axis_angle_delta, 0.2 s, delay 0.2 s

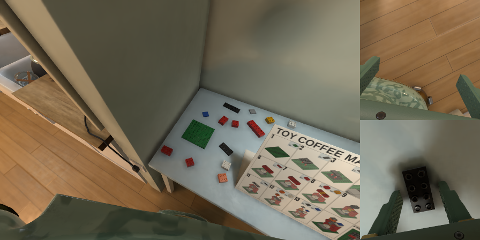R 232 -758 755, 4 -10 -99, -90 -45 1, 52. L -59 315 513, -20 30 -93, 84 55 0, 110. Base. Camera 139 12 1361, 58 10 -81, 16 -99 0

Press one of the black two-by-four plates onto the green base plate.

right position: 0.1 0.0 -0.4
left position: 0.0 0.0 0.0
base: 0.0 0.0 0.0
